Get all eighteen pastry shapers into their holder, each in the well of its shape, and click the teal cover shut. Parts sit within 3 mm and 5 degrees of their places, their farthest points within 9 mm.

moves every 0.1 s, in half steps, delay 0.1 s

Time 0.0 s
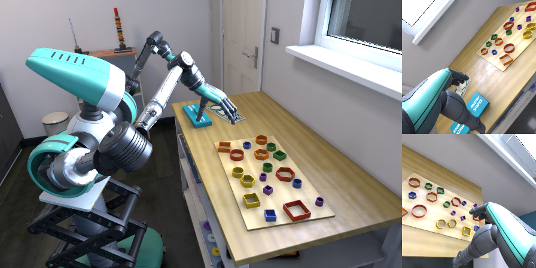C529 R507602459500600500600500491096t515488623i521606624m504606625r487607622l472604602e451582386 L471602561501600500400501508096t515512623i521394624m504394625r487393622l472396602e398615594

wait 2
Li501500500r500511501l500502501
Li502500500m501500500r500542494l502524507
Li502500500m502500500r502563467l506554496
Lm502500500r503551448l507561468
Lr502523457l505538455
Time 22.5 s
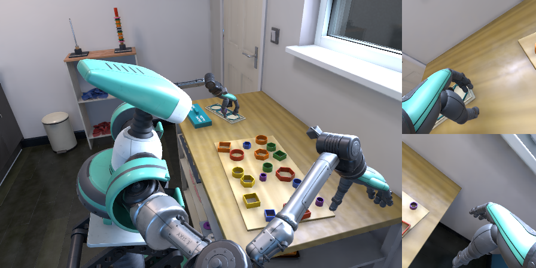C529 R590624378500600500597501525096t515488623i521606624m504606625r487607622l472604602e506606320 L529652571501600498413500451041t515481624i523425626m506425625r490460566l479461559e423614556

L511500391498510500500
L513500391498510500500e524486504
L511500391500510500500e532480504
L511498391500510500500e538478503
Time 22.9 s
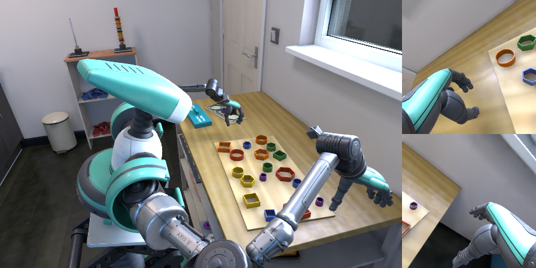C529 R590624378499600500597501525096t515488623i521606624m504606625r487607622l472604602e506606320 L532653548501600498409500457041t515481624i523425626m506425625r490460566l479461559e426612556

L511502391500510502500e546480501
L513500391498510502500e554476500
L513500393498510500500e559472494
L511498393500510500500e565470488
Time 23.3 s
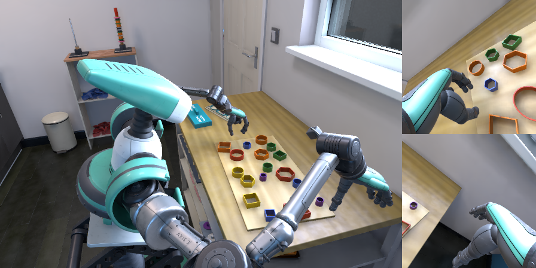C529 R590624378499600500597501525096t515488623i521606624m504606625r487607622l472604602e506606320 L535653524500600499407500464041t515481624i523425626m506425625r490460566l479461559e436608556

L511500391500510500500e571470485
L511500391500510500500e576472479
L513500391500510500500e580470471
L513500393500510500500e580470465
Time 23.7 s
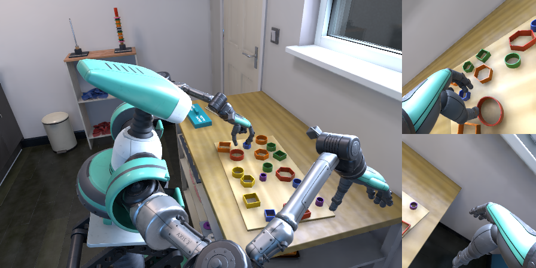C529 R590624378500600500597500525096t515488623i521606624m504606625r487607622l472604602e506606320 L538652501501600499404500471041t515481624i523425626m506425625r490460566l479461559e451601553

L513498393500510498500e581472457
L511500393500510498500e581478451
L511500391500510500500e580480445
L513498391498510500500e576480437
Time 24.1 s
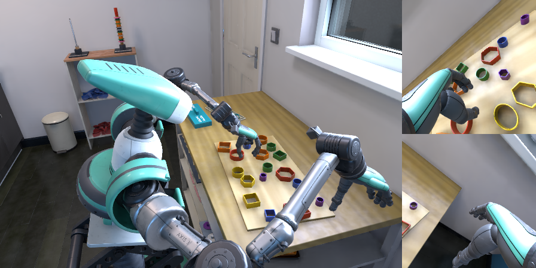C529 R590624378499600500597501525096t515488623i521606624m504606625r487607622l472604602e506606320 L541653478501600499402501478041t515481624i523425626m506425625r490460566l479461559e468595544

L513502391500510500500e575484431
L513498393500510500500e569488424
L511498393500510500500e563490422
L511502393498510498500e558494418
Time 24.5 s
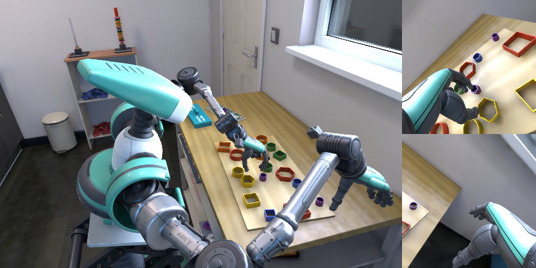C529 R590623378500600500597500525096t515488623i521606624m504606625r487607622l472604602e506606320 L544652455501600499401501485041t515481624i523425626m506425625r490460566l479461559e484592529

L513498391498510498500e552494411
L513500391500510500500
L513500395500508500500
L512500403498508498500
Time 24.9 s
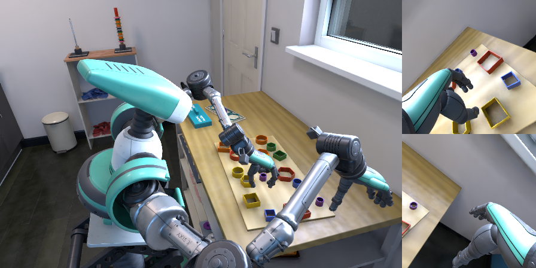C529 R590624378500600500597501525096t515488623i521606624m504606625r487607622l472604602e506606320 L547652431500600499400500492041t515481624i523425626m506425625r490460566l479461559e496591510

L509504418498508498500e521504429
L506510434500506498500
L505512454500504498500
L504514472e511526479
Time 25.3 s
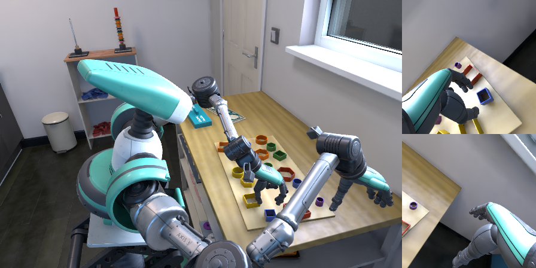C529 R590624378500600500597500525096t515488623i521606624m504606625r487607622l472604602e506606320 L549653413501600500400501497041t515481624i523425626m506425625r490460566l479461559e501592494

L503508488498502500500e506518494
Le502508502
hold
L498500500
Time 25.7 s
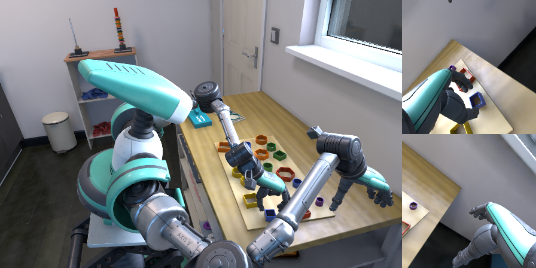C529 R590624378500600500597500525096t515488623i521606624m504606625r487607622l472604602e506606320 L550655410501600499400501499041t515481624i523425626m506425625r490460566l479461559e502595492

L498502500
L498512502e506522502
L498522502e507534509
L498528502e508534503
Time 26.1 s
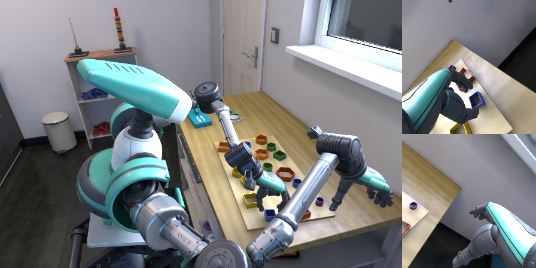C529 R590624377500600500597500525096t515488623i521606624m504606625r487607622l472604602e506606320 L549656410501600499400501499041t515481624i523425626m506425625r490460566l479461559e502597492

L498526500t500496500i500504500m500502500
L498522500t500493500i500506500m500505500
L500512500i500506500e502516504
L500506500t500495500i500506500m500505500e502516502
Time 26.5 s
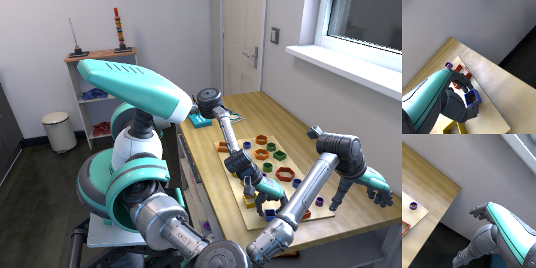C529 R590624378500600500597500525096t515488623i521606624m504606625r487607622l472604602e506606320 L549662410501600499400501499035t515478625i523428626m506427625r490460566l479461559e503602492

Lt500499500i500503500m500505500
Lt500501500i500501500m500505500
Lt500497499i500502499m500499500r500500499
Ll500500499
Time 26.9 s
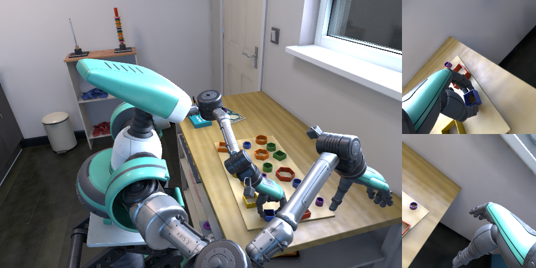C529 R590624378500600500597500525096t515488623i521606624m504606625r487607622l472604602e506606320 L549663410501600499400501499030t515477625i524432626m506432626r490460566l479461559e504604493

Lr500499498
hold
hold
L500488500
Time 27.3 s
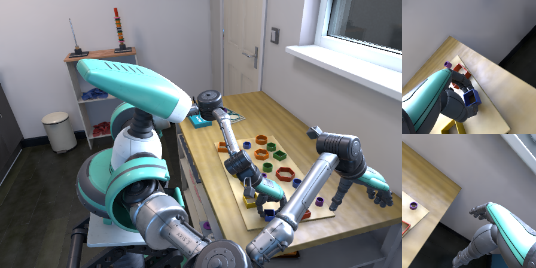C529 R590624378500600500597500525096t515488623i521606624m504606625r487607622l472604602e506606320 L549663410501600499400501499030t515476624i524432625m506430625r490459564l478461558e504604493

L500474502
L499458510
L496452526500498500500
L492460556500496500500
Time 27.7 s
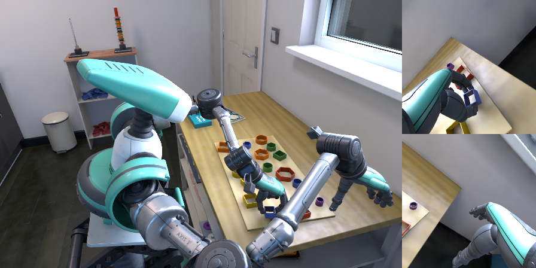C529 R590624378500600500597500525096t515488623i521606624m504606625r487607622l472604602e506606320 L549658411501600499400501499030t515476624i524432625m506430625r490459564l478461558e503602494

L489474581500494500500e479484573
L487488599500492500500e470484586
L487496607500490502500
L487498609500490502500
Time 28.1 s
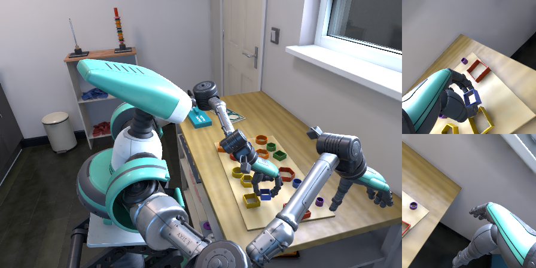C529 R590624378499600500597501525096t515488623i521606624m504606625r487607622l472604602e506606320 L547652426502600499400501495030t515476624i524432625m506430625r490459564l478461558e499599508

L485500609502492502500
L485500609502492500500e444502582
L487500609502492500500e436504582
L487498607500492502500t502497500m500501500r500500499l501499499e431504576
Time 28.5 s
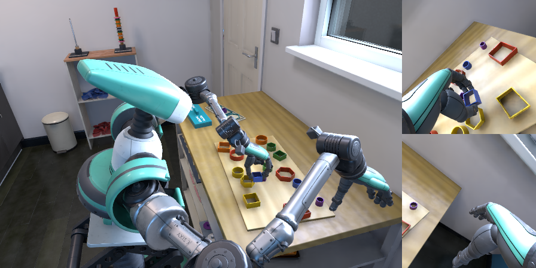C529 R590624378500600500597500525096t515488623i521606624m504606625r487607622l472604602e506606320 L544652449501600499401501488030t514476624i524432625m506430625r490459564l478461558e489600527

L487498607500492502500
L487500607500490500500
L487500607502490500500
L487500607502492500500
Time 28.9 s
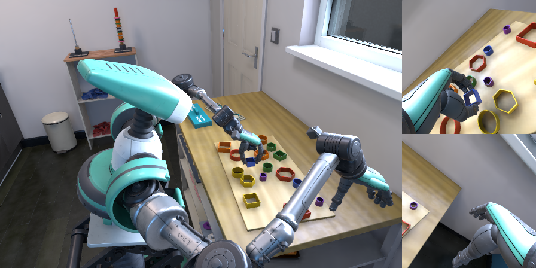C529 R590624378499600500597500525096t515488623i521606624m504606625r487607622l472604602e506606320 L541652472501600499402501482030t516476625i524432625m506430625r490459563l479460557e473602542

L487498607500492500500e413514544
L487498607500490502500e413514538
L487498607500490502500e418514529
L487498607502492500500e422516521
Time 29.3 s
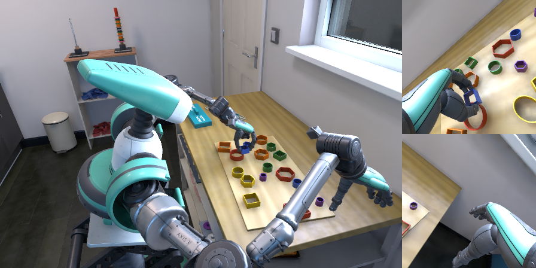C529 R590624378500600500597500525096t515488623i521606624m504606625r487607622l472604602e506606320 L538652495501600499403501475030t516476625i524432625m506430625r490459563l479460557e455606552

L487498609502492500500e423516517
L487498607500490500500
L487498607500490500500t499497500
L489500607502492500500
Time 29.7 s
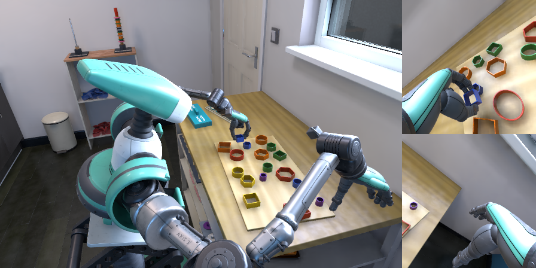C529 R590624378500600500597500525096t515488623i521606624m504606625r487607622l472604602e506606320 L535652518501600499405500469030t516476625i524432625m506430625r490459563l479460557e439609556

L489500609502492500500
L489498607500490500500
L487498607500490500500
L487498609500492500500
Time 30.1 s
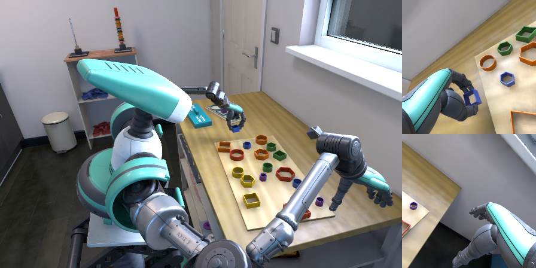C529 R590624378500600500597500525096t515488623i521606624m504606625r487607622l472604602e506606320 L532652541500600499407500463030t515476625i524432625m506430626r490459563l479460557e428613557

L487498609502492498500
L489498609502490498500
L489500607502490500500
L487498607500490500500
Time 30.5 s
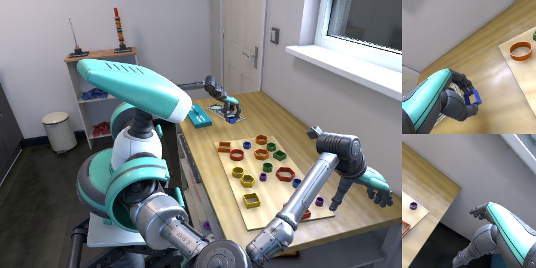C529 R590624378500600500597500525096t515488623i521606624m504606625r487607622l472604602e506606320 L529652565501600500410500457030t515476625i524432625m506430626r490459563l479460557e423614556

L487498609500492500500
L487500609500492500500
L489500607502492498500
L489498604502490498500
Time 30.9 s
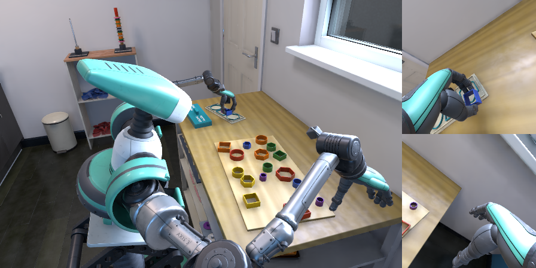C529 R590624378500600500597500525096t515488623i521606624m504606625r487607622l472604602e506606320 L526652588500600499412500452030t515476625i524432625m506430626r490459563l479460557e424614556

L490500598502492500500
L490506584502492500500e528492504
L491512568e524490504
L495514546502496498500
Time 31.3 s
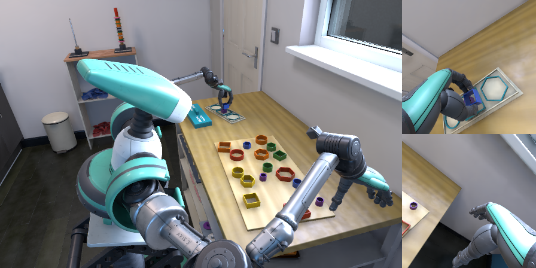C529 R590624378500600500597500525096t515488623i521606624m504606625r487607622l472604602e506606320 L524653608500600500415500447030t515476625i524432625m506430626r490459563l479460557e429613557

L496514528
L499508510500498500500
hold
hold
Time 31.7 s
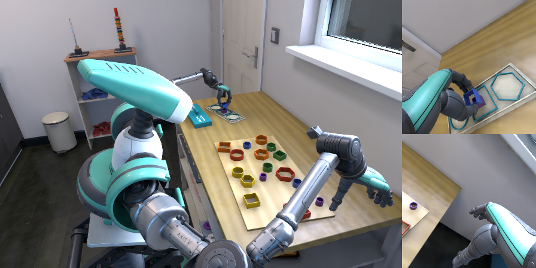C529 R590624378500600500597500525096t515488623i521606624m504606625r487607622l472604602e506606320 L523656615501600500416500445030t515476625i524432625m506430626r490459563l479460557e432613557

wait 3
L500500500
hold
hold
L500502500500496502500
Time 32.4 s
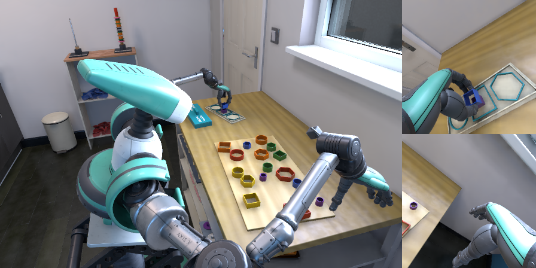C529 R590624378500600500597500525096t515488623i521606624m504606625r487607622l472604602e506606320 L523656615500600500417500445030t515476625i524432625m506430626r490459563l479460557e432613557

L500504500502492504500
L500506500502490504500
L500506500502492504500
L500508500
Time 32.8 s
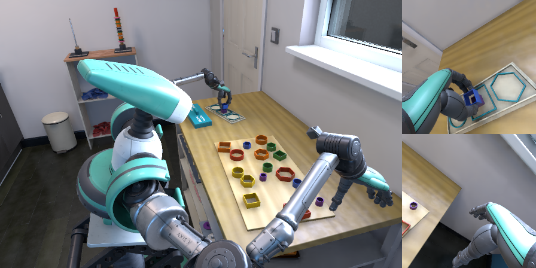C529 R590624378500600500597500525096t515488623i521606624m504606625r487607622l472604602e506606320 L523657615498600500420499440030t515476625i524432625m506430626r490459563l479460557e433613557

L500508500500498502500
L500510500
L500512500
L500514500
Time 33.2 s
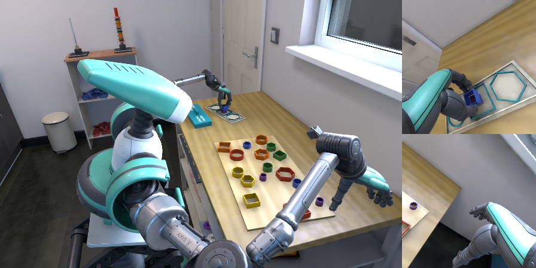C529 R590624378500600500597500525096t515488623i521606624m504606625r487607622l472604602e506606320 L523659615497600500421498439030t515476625i524432625m506430626r490459563l479460557e433613557

L500514500
L500516500
L500516500
L500514500
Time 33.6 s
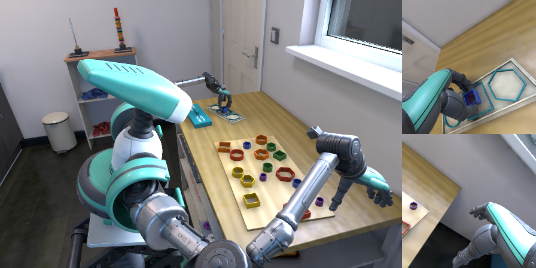C529 R590624378500600500597500525096t515488623i521606624m504606625r487607622l472604602e506606320 L523662615497600501421498439030t515476625i524432625m506430626r490459563l479460557e433613557

L500510500
L500506500
L500504500
hold
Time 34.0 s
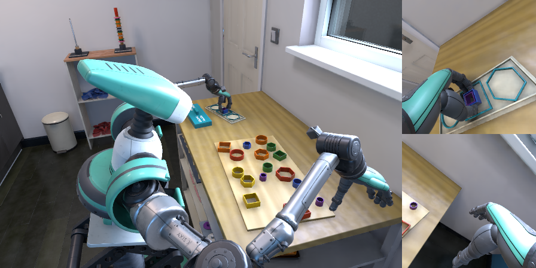C529 R590624378500600500597500525096t515488623i521606624m504606625r487607622l472604602e506606320 L523664615497600501421498439030t514476625i524432625m506430626r490459563l479460557e434614557

hold
Lt501498499
L498500500t500499500i500501500
Lt500501500i500499500m500499500
Lt500501500i500498500m500498500
L500500500t500502500i500498500m500497500
L500498500t500503500i500497500m500497500
L500488500t500506500i500495500m500495500r500500501l500500501
L500476498m500498500r500500502
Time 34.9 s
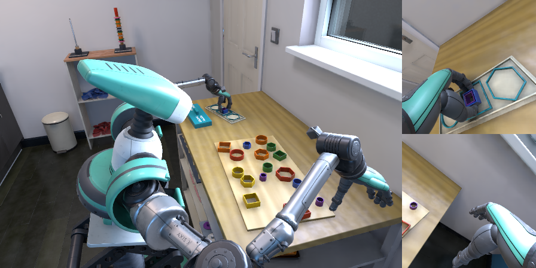C529 R590624378500600500597500525096t515488623i521606624m504606625r487607622l472604602e506606320 L523664615497600501421498439035t514478625i524429625m506427626r490459563l479460557e433614557

L501460490t501502500
L503448478t501496500i500503500m500504500r500501502l500501502
L509452451t501495499i500502500m500501499r500501501l500501501
L513466421500502500500t500495499m500501500r500500499l500500499
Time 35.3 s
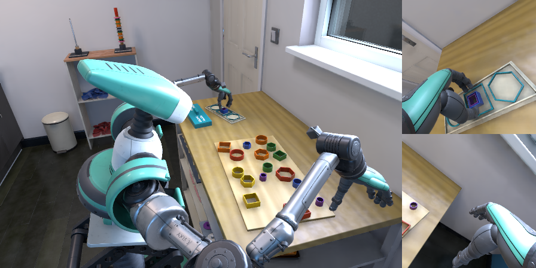C529 R590624378500600500597500525096t515488623i521606624m504606625r487607622l472604602e506606320 L524657613497600501421498439040t515481625i524426625m506426626r490459565l479460559e433613557

L515482401t500498500i500501500m500501500r500499500l501500500
L515494395t500499500r500500499l501500500
L517500391498502500500t500499500r500500499l500500499
L519502391t500501500i500501500m500501500r500500501l500500501
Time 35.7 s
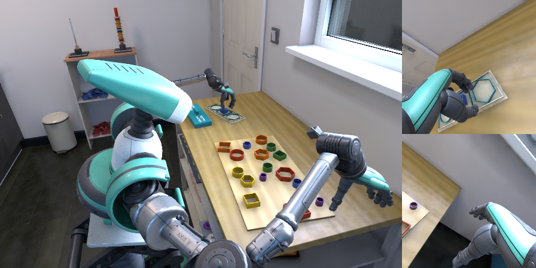C529 R590624378500600500597501525096t515488623i521606624m504606625r487607622l472604602e506606320 L527652594497600501420499440034t515477624i524428625m506427625r490459565l479461559e428613557

L519502391r500500501l500500501
L519500391
L517500391498502498500e514492503
L517500393e520488501
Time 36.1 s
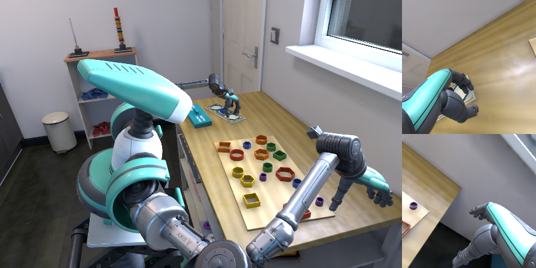C529 R590624378500600500597501525096t515488623i521606624m504606625r487607622l472604602e506606320 L531653571498600501420499440034t515477624i524429625m506428625r490460566l479461560e428613557

L517498393
L517500391
L519500391500502500500
L519500393
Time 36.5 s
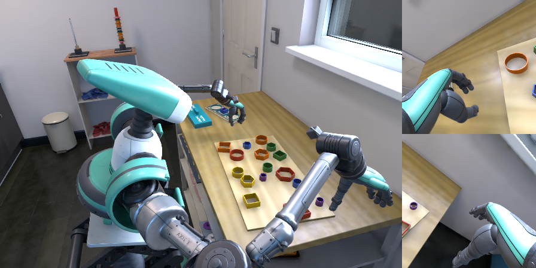C529 R590624378500600500597500525096t515488623i521606624m504606625r487607622l472604602e506606320 L535653548499600500419500441034t515477624i524429625m506428625r490460566l479461560e434611557

L517500393498502500500e559480492
L517500393498502500500
L517498393
L517502393500502500500
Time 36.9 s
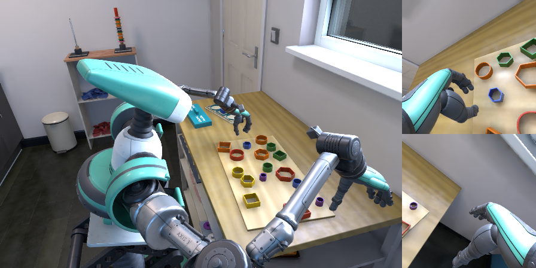C529 R590623378500600500597500525096t515488623i521606624m504606625r487607622l472604602e506606320 L540652525500600500419500442034t515477624i524429625m506428625r490460566l479461560e446608555

L519500393e580482471
L519500393e583476463
L519498393500502500500
L519498393
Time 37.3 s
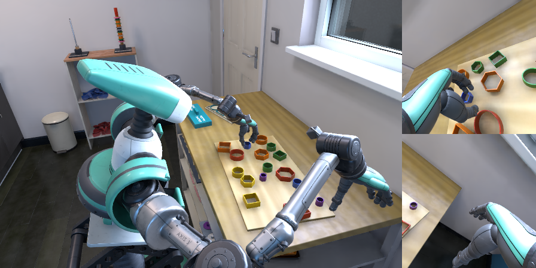C529 R590624378500600500597501525096t515488623i521606624m504606625r487607622l472604602e506606320 L544653502500600500418500443034t515477624i524429625m506428625r490460566l479461560e463604549

L519500393
L517502393498502498500e576490437
L517500397e566486436
L516500403e563490430
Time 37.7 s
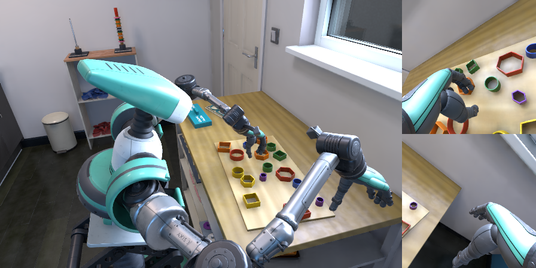C529 R590624378500600500597500525096t515488623i521606624m504606625r487607622l472604602e506606320 L548653479500600500417500444034t515477624i524429625m506428625r490460566l479461560e480602537

L516504417e552498437
L510512435e540502449
L507514456
L504514472500502498500
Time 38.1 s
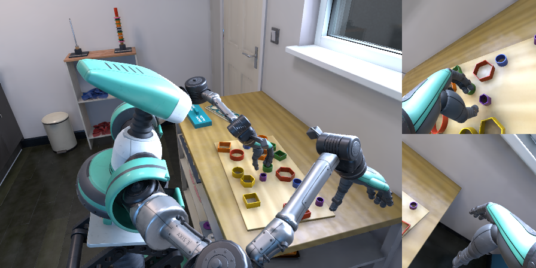C529 R590624377500600500597500525096t515488623i521606624m504606625r487607622l472604602e506606320 L552654461501600499417500444034t515477624i524429625m506428625r490460566l479461560e491600524

L503508488
hold
L500500500
hold
L498502500
